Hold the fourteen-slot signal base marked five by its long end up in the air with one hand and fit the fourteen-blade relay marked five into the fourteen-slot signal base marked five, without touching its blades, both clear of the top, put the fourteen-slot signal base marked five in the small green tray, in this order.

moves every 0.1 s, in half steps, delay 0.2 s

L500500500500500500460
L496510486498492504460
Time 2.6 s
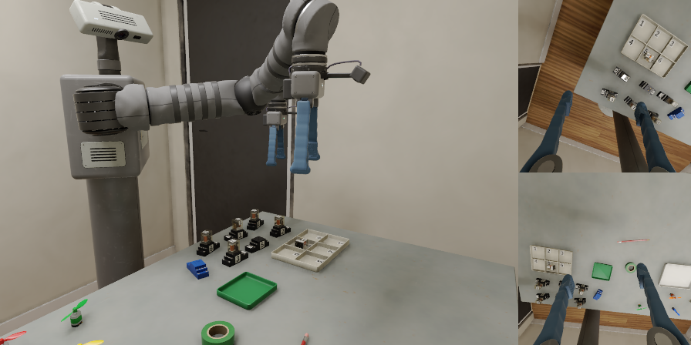C512 R523533410500600500472500404124e494499482 L514555537500600500472500404124e466505604

L490524464493478507460
L481546432488458515500
L473566404483440522460
L469582385481428530460
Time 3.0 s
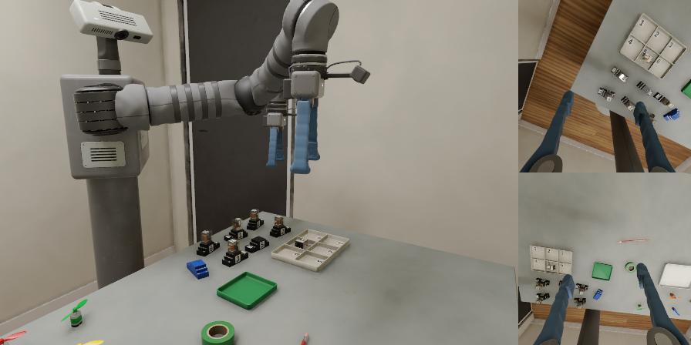C512 R523533410500600500472500404124e494499482 L513558533497600497481496402098e467506601

L466592376482422535460e514562439
L465598374484422538460
L464602377485420540464
L468610383489422542500
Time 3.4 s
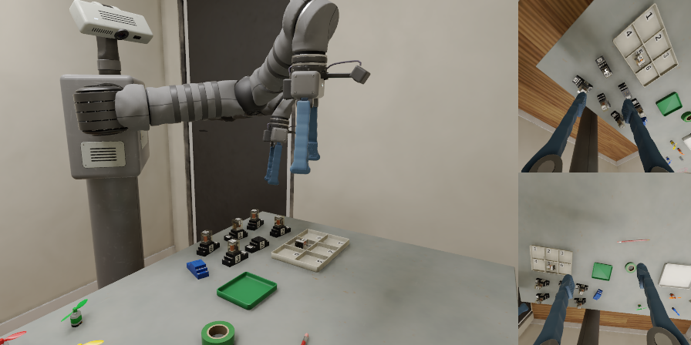C512 R523533410500600500472500404124e494499482 L508571514483597484522488403047e469514592

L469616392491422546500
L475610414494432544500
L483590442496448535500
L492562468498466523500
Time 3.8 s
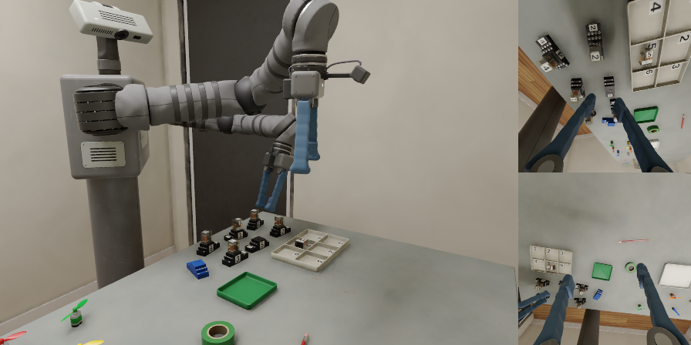C512 R523533410500600500472500404124e494499482 L503588497470590470562494421037e469526582

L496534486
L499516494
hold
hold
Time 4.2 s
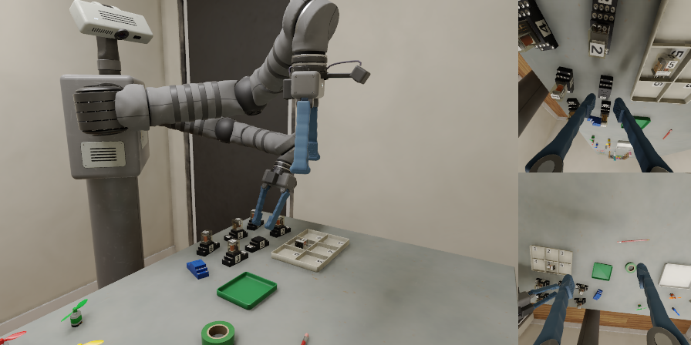C512 R523533410500600500472500404124e494499482 L502596493466587464573500431037e468531579

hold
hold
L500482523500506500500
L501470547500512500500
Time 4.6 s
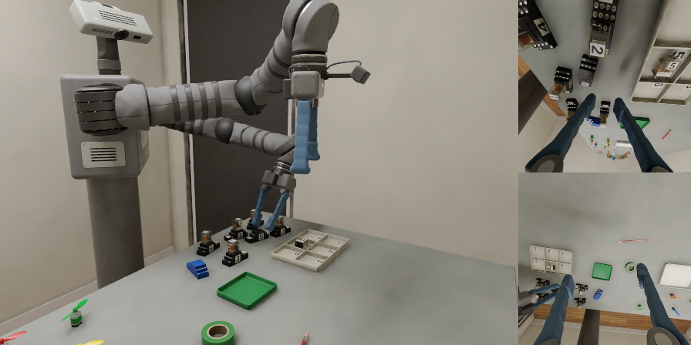C512 R523533410500600500472500404124e494499482 L501596493466587464573500431037e468532579

L500474573500518500500
L499494585498520501500
L497514572498518501500
L498524550501514502500
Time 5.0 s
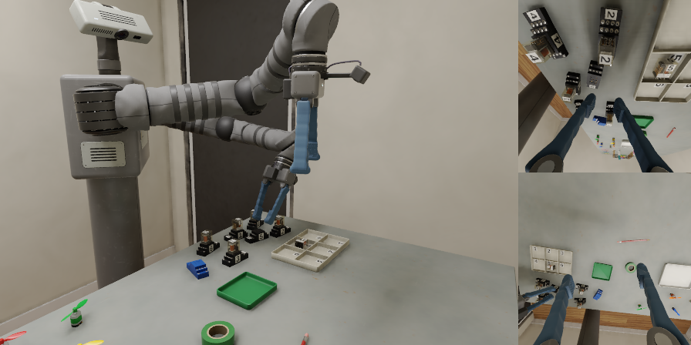C512 R523533410500600500472500404124e494499482 L502593502464587466567500426037e468530585

L500520526
L500512512
L500506504500502500500
hold
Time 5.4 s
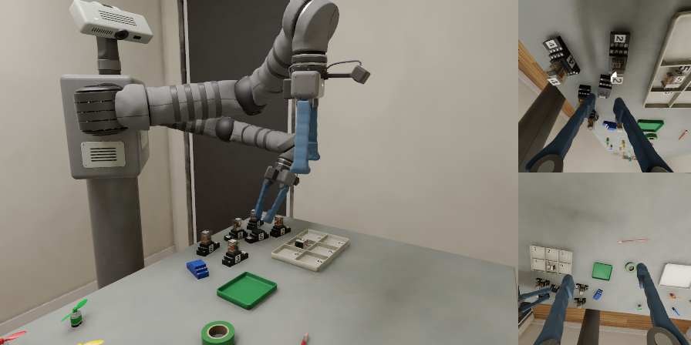C512 R523533410500600500472500404124e494499482 L501596508461587469563500422037e467531587

hold
L500500500
L500502500
L500514500
L500528500
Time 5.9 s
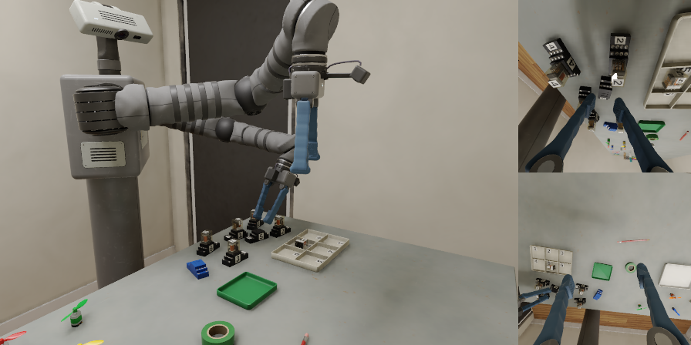C512 R523533410500600500472500404124e494499482 L501596509461587469563500422037e467531587

L500542500
L500550500
L500550500
L500544500
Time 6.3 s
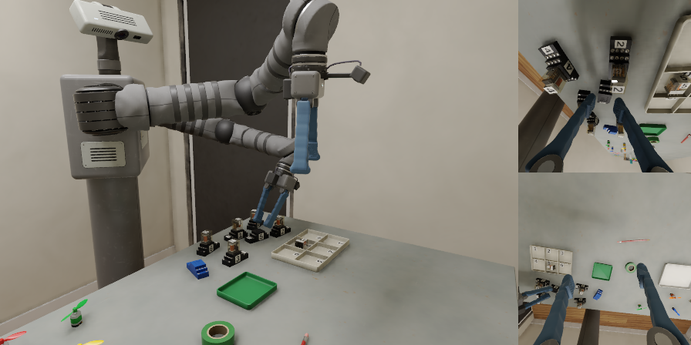C512 R523533410500600500472500404124e494499482 L501602509461587469563500422037e467534586

L500536500
R499502503502502499460 L500526500500500500463
R500514519509512499460e496494509
R498530539517526497460e493492519 L500506500
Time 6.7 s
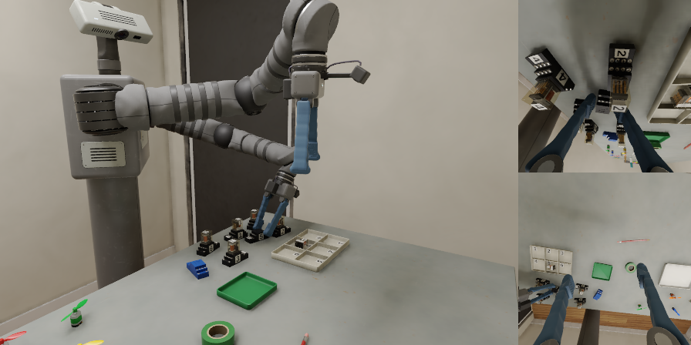C512 R523533410500600500472500404124e494499482 L501608509461586469563500422037e466538584

R497550568528544497500e489490528 L500488500
R494566589538558497460e484486536 L500470500
R495574602546568502460e483480537 L500446500
R494578609551572506460e482476535 L502426499502498499500
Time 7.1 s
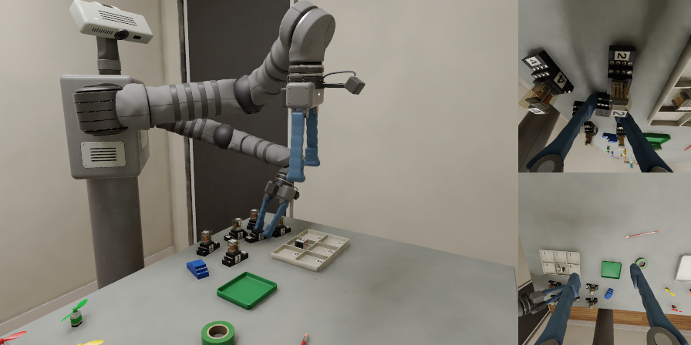C512 R522539419503599512454512412084e493498486 L501607509461587469563500422029e466537585

R494580612552572512460e483474529 L516412488510480494500
R494580612554570516476e485476526 L533410473520460487500
R494580612555568520500e489478516 L556416454526440482500
R494580612555566525500e492482510 L576426437527430476500
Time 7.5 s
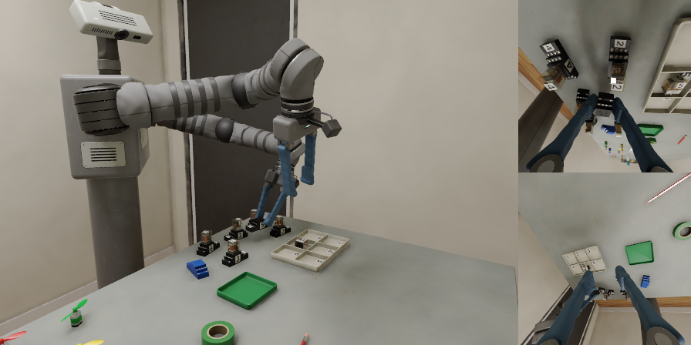C512 R521552436508593537424530442042e490495491 L503595507466589470569502428029e468529587

R497578613557564528500e495484503 L589436424524422474500
R495578611558562533500e500488496 L594446421521422473500
R497578610557558535500e505490485 L582458431515432474500
R498576607556554538500e508504483 L565472448511448479500
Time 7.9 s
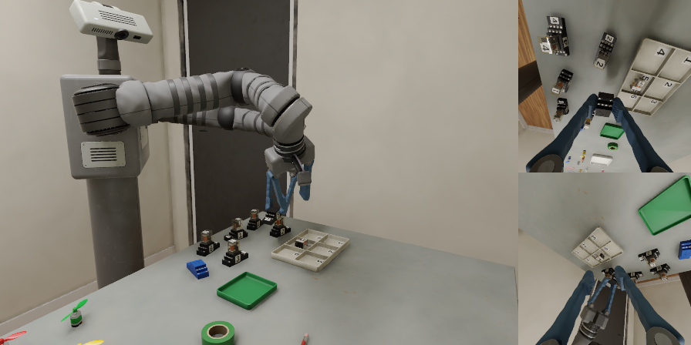C512 R521565453514579559406529482042e489492492 L516584497488596474592500460029e471516578

R500562592549542533500 L541484468505466485500
R501546570537532526500 L521492485
R502528541522518517500
hold
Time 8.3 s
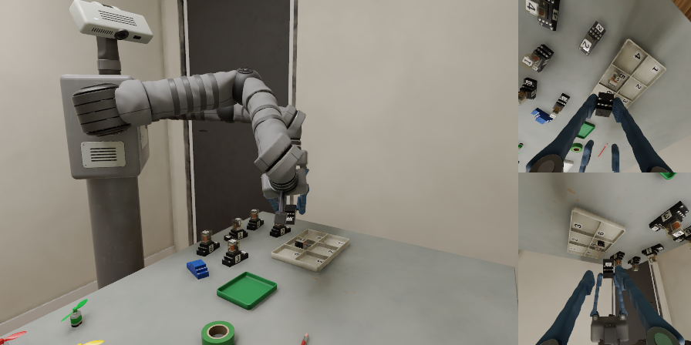C512 R521575468517563575402512513042e490494490 L524581490503597478598493482029e472510571

R500506507505504504500
hold
hold
hold
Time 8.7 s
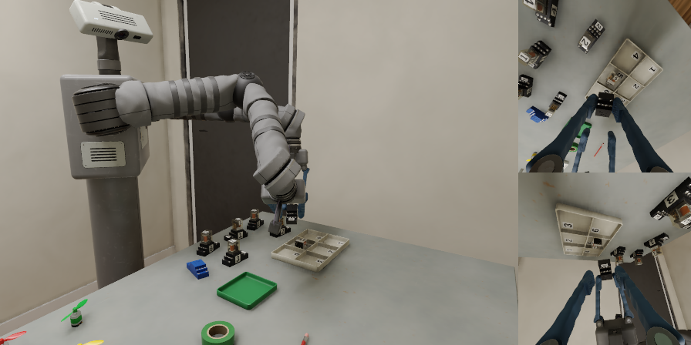C512 R521577471518560578402507517042e491496490 L524581490504597478598492483029e472510571

R503514520e496500509
R507528538e490512522
R509536549e488524533
R509536546e485532537
R507528534
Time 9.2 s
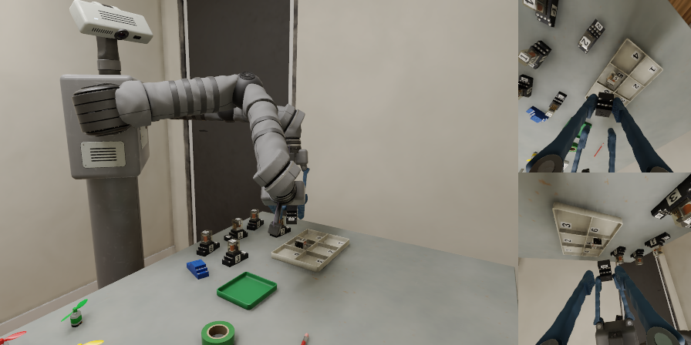C512 R521579474518560578402507517042e490497493 L524581490504597478598492483029e472510571

R505518523
hold
hold
R501502502
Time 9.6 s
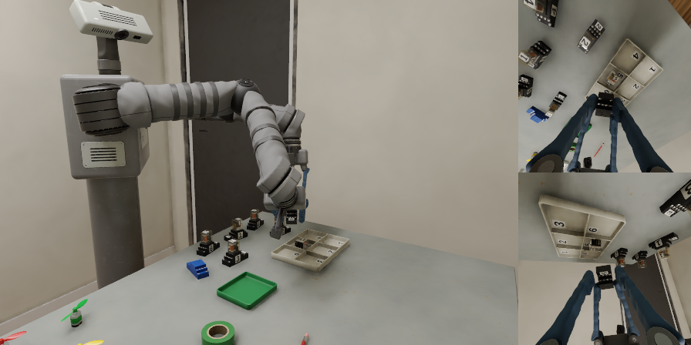C512 R522584479518560578402507517042e488501496 L524581490504597478598492483029e472510571

R500500500500502500460
R500500500500502500460
R500500500500500500460
R500500500500500500461
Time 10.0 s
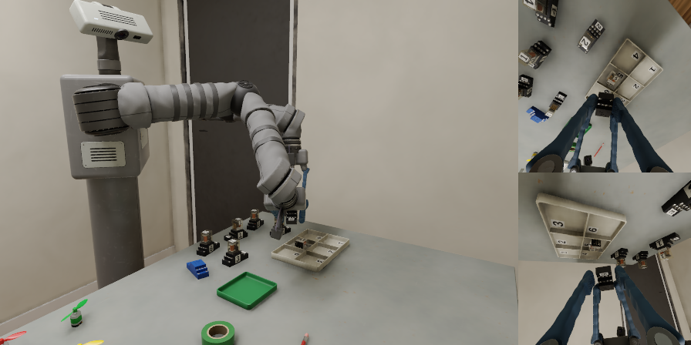C512 R522584480518560578402507518042e488501497 L524581490504597478598492483029e472510571

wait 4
L500500500500500500515
hold
hold
hold
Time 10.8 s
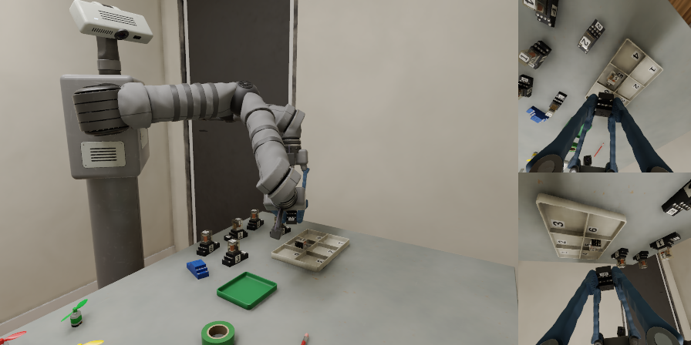C512 R522584480519560578402507518029e488501497 L524581490504597478598492483029e472510571

hold
hold
L501492502
L500476504
L499452510
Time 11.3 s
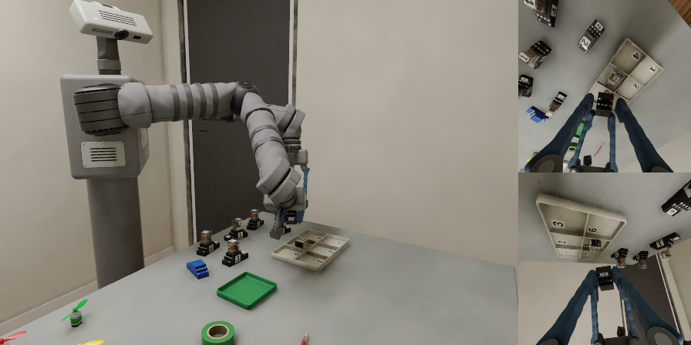C512 R522584480519560578402507518029e488501497 L524580490504597478598492483044e472510571

L498430515
R500498488 L504432518497508502490
R500492469 L518458515492520502500
R499484442 L530510510486530504500
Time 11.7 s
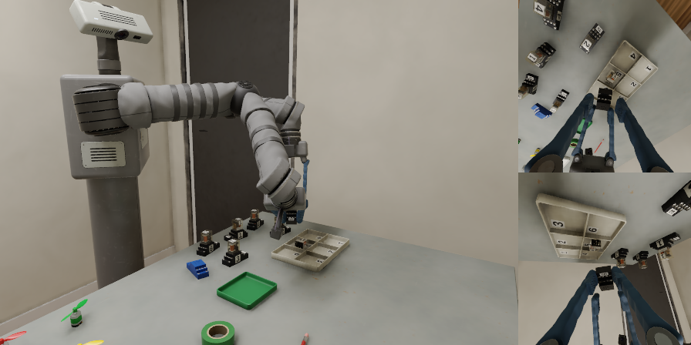C512 R522584480518560578402507518029e488501497 L524572492504597477598492482044e472505573

R499476414 L536566501480538505500
R498472393 L537608496476542503500
R498468382 L532632492475544501500
R497472389e528462389 L525628494477540500500
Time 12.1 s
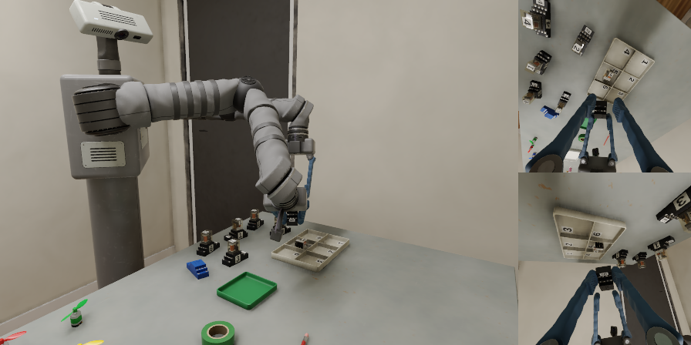C512 R522581468519560578402507518029e492497486 L529577493496595469593492465034e472514571

R497476408 L516606495480530498500
R498482436 L508572498487520498500
R499490463 L503540498493510497500
hold
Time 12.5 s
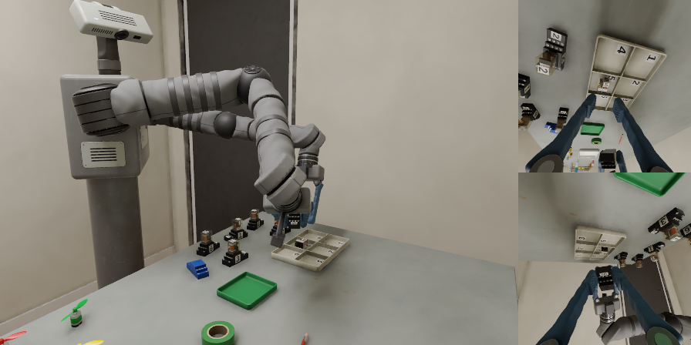C512 R522577453519560578402507518029e496492471 L532595492489591459585488450034e469527563

L500506500
hold
hold
L501512502
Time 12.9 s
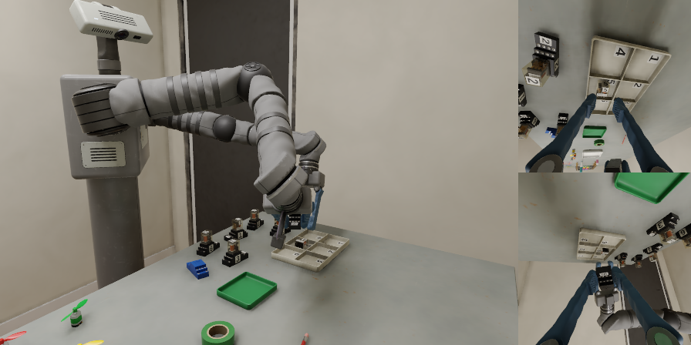C512 R522576451518560578402507518029e496492469 L532597492489590459584486448034e469528562

L501524502
L501536502
L501540502
L502540499
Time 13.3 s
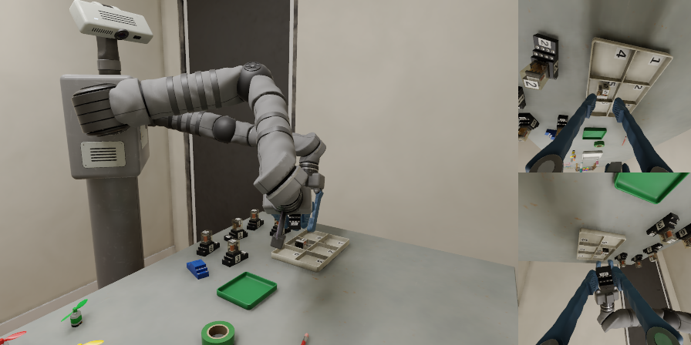C512 R522576451519560578402507518029e496492469 L533600492489590459584487448034e469530561

L500538500
L500532500
L501522502
hold
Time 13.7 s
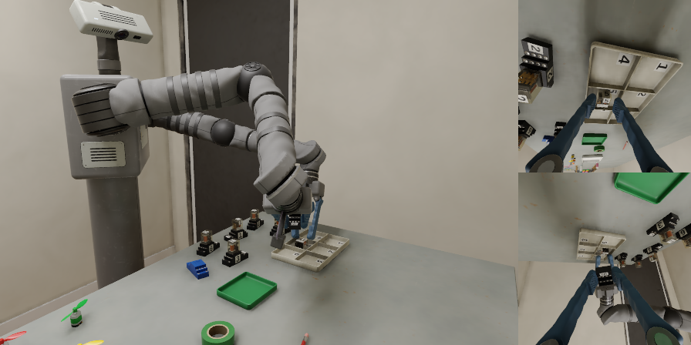C512 R522576451519560578402507518029e496492469 L533606492489590459584487448034e468532558

hold
hold
L500502500500500500466
hold
hold
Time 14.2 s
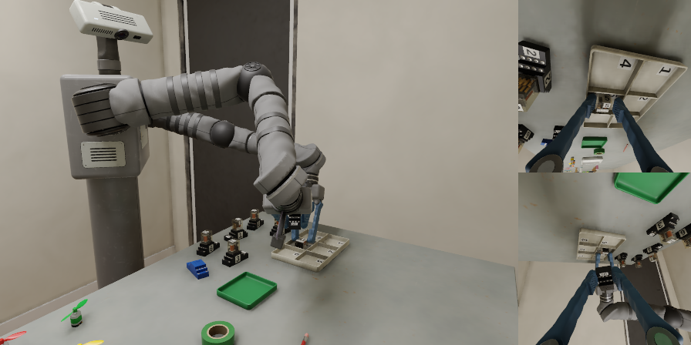C512 R522576451519560578402507518029e496492469 L533607492489590459584487448034e467533557

hold
hold
hold
hold
hold
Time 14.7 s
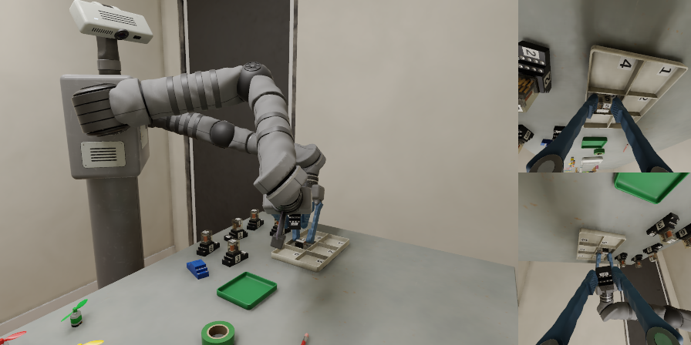C512 R522576451519560578402507518029e496492469 L533607492489590459584486448027e467533557

L500486500
L500468500
L500444500
L499424498499504498500
L495406496490522492500
R499500498500498500500 L489396490482546483500
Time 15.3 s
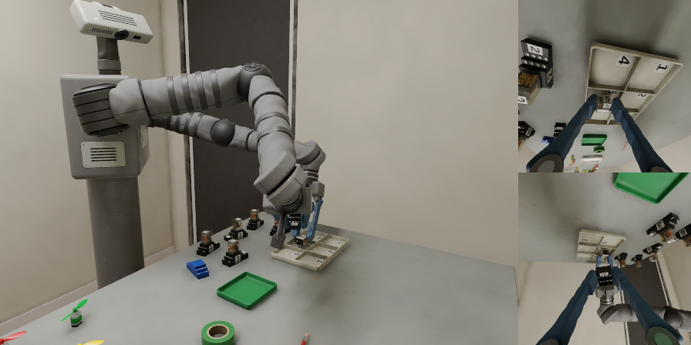C512 R522576451519560578402507518029e496492469 L533602492489590459584486448027e468530561

R490500495493488497500 L480388482473566475500
R479500492485474495500 L469384472467578466500e507476545
R464500487475456490500 L455384462464582461500
R453500482468440489500 L447386455462584458500
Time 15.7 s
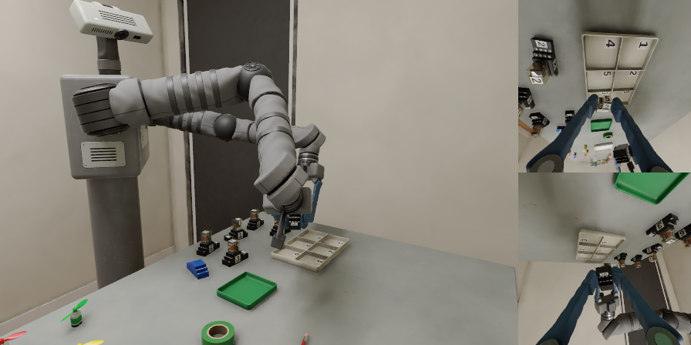C512 R521576451517561577401508515029e496491469 L531586490487587453568473432027e470526568

R444498478467430488500 L439392446461582456500
R442498475468422489500 L433398440460582454500
R439498474470420490500e485474537 L427406435458578451500
R439498474472418493500e485478540 L425412431457576449500
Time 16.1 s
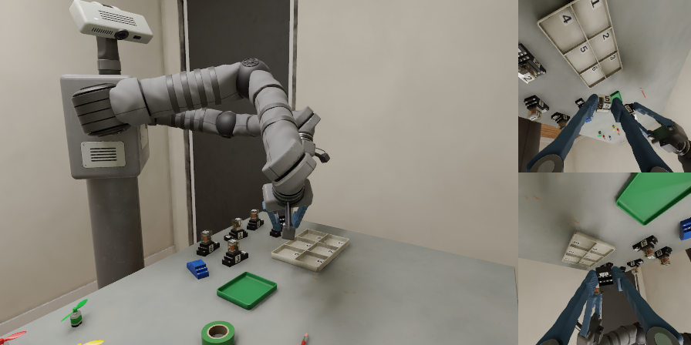C512 R514576448498573569403514482029e494488474 L523568483484580443524447419027e470526574

R439498474477416498500e483480541 L420420427455574446500
R441498473479414501500e482486544 L418426424455572443500
R441496473484414505500 L415434419454570441500
R441496473488414507500 L413442415453568439500
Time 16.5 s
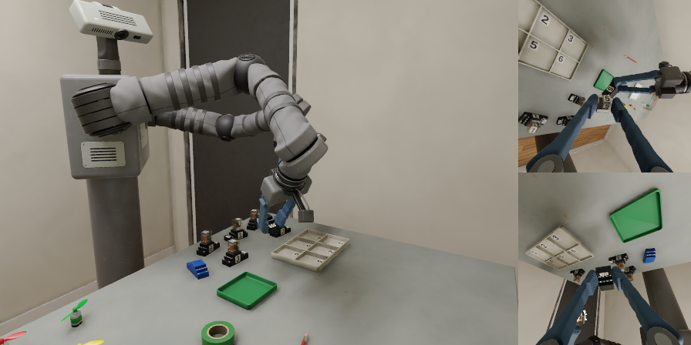C512 R504576444474582551421512440029e492485480 L511555472479571433474430433027e469531574

R442494475493414511500 L409454410452564438500
R444496474495416515500e482500544 L410468407453560435500
R451496478498430515500 L412490406451558432500
R463496483499444514500 L416512406450556430500
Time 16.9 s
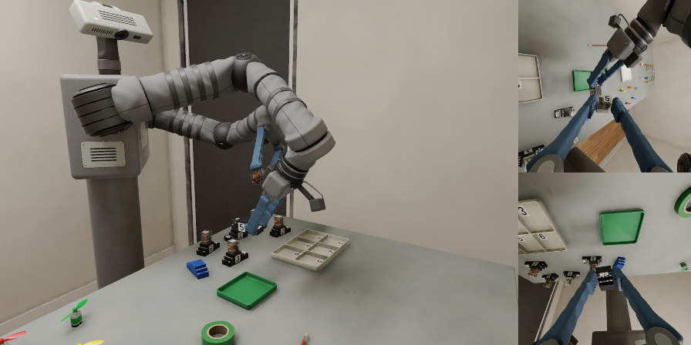C512 R495576440452583528456505410029e489484487 L497546458475561425432434468027e466539568

R477496489501466509500 L432544413449554428500e444598440
L449570425450548430500e442594451
L472576447456538440500
L486566466467528454500
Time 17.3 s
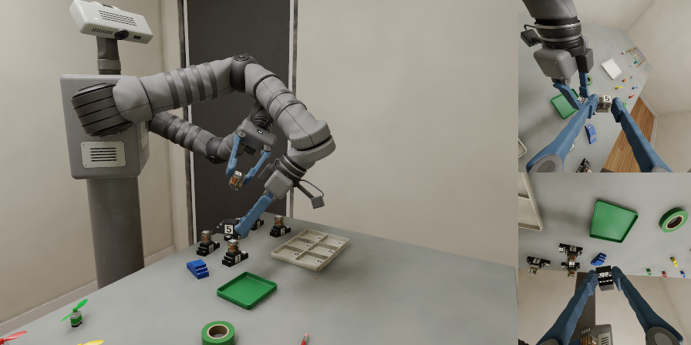C512 R489575437441580512483503401029e488484491 L485549444472550418408461508027e459554558

L494542483479516470500
L498522492
hold
hold
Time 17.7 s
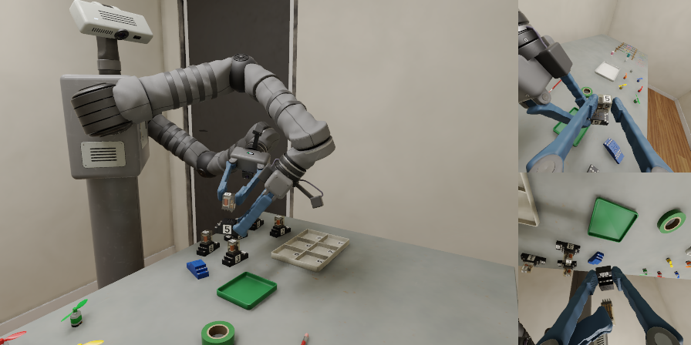C512 R489575437440579511485503401029e487484491 L482558439470542414405487527027e453562555

hold
hold
L500506500502502499500
L502510499502504499500
L502512499
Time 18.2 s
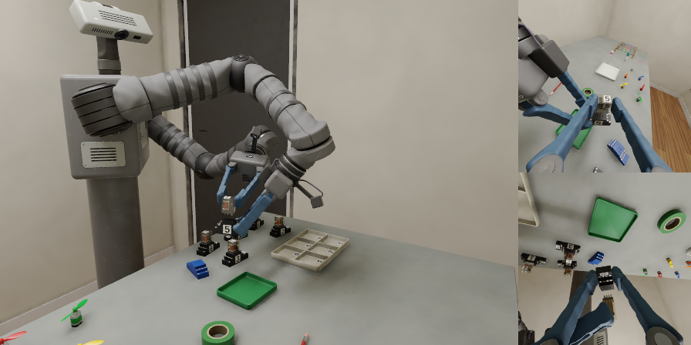C512 R489575437440579512485503401029e487484491 L482559438470542414405489528027e453562555

L500512500
L501512502
L501512502
L501510502
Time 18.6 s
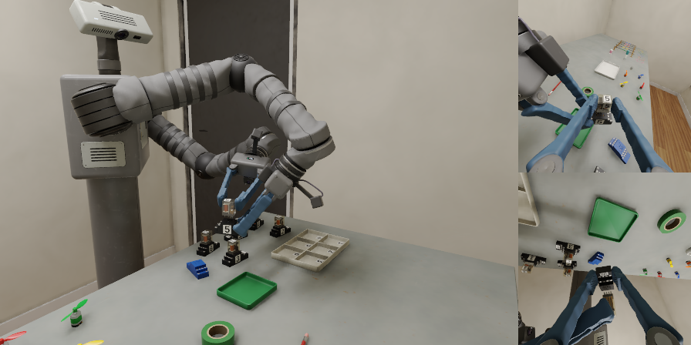C512 R489575437440579512485503401029e488484491 L482561438469543415405489529027e452562554

L500506500
hold
hold
hold
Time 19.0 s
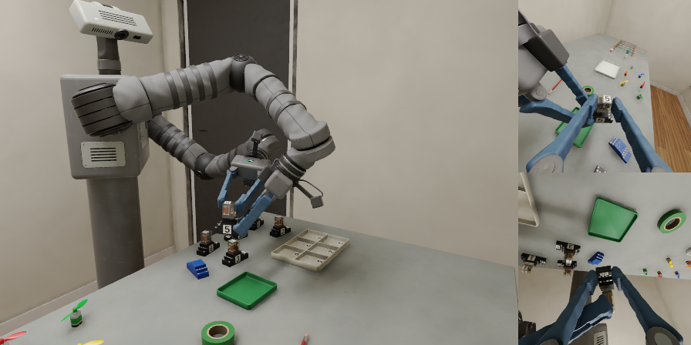C512 R489575437440579512485503401029e487484491 L482562438469543415405489529027e452562555

hold
L500502500498500501500
L498506501
L498508501
L501508502
L500508500
L500508500
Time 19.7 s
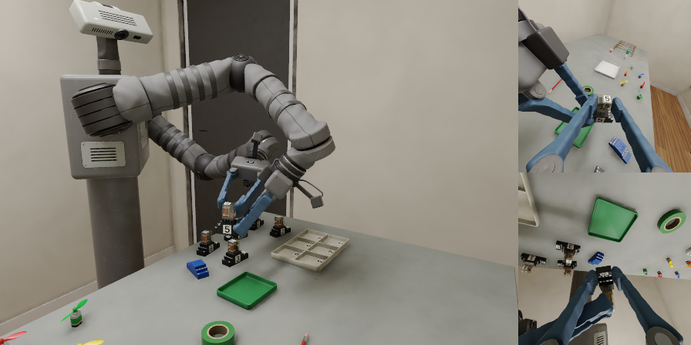C512 R489575437440579512485503401029e488484491 L482563438469542415405489529027e451563555

L500508500
hold
hold
hold
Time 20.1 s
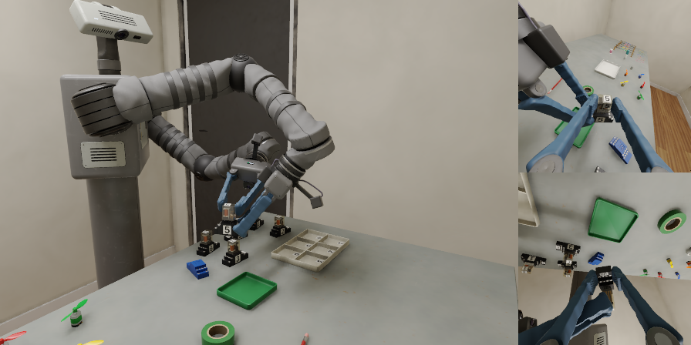C512 R489575437441580512485503401029e487484491 L482564438469541414405489529027e451563555

L500502500
L500498500
L500496500
L500494500
L500494500
hold
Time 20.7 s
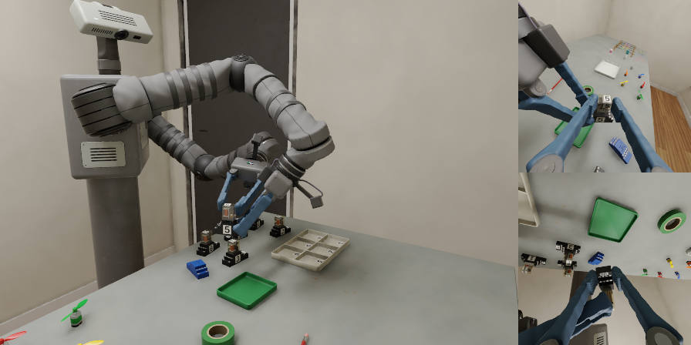C512 R489575437441580512485503401029e487484491 L482563438469542415405489529027e452563555

hold
R500502500
hold
hold
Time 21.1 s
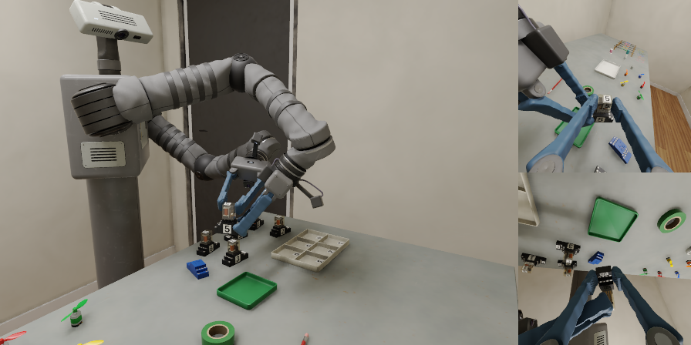C512 R489575437440579512485503401029e488484491 L482563438469542415405489529027e452563555

hold
L500502500
hold
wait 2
L500502500
